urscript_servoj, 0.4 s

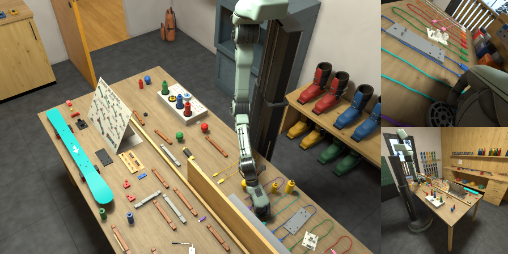R joints -80 11 72 19 -49 -33, 106 557 826, 0 1 -100, -26 97 1, 30, tips 21 22 132, 22 90 131, 8 52 81, -13 49 72. Torso joints 812. Base. Camera 622 1339 2298, -14 -69 -71, -98 19 0
servoj([-1.3995, 0.1910, 1.2531, 0.3400, -0.8623, -0.5786])
rq_move(189)
set_thumb([0.021, 0.022, 0.132])
set_index([0.022, 0.090, 0.131])
set_middle([0.008, 0.052, 0.081])
set_ring([-0.013, 0.049, 0.072])
set_torso([0.812])
set_base([0.000, 0.000, 0.0000])

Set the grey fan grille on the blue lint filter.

servoj([-1.3992, 0.1879, 1.2663, 0.3387, -0.8709, -0.5754])
rq_move(222)
set_thumb([0.022, 0.038, 0.128])
set_index([0.024, 0.075, 0.126])
set_middle([0.008, 0.053, 0.077])
set_ring([-0.014, 0.051, 0.068])
set_base([0.000, 0.000, -0.0005])
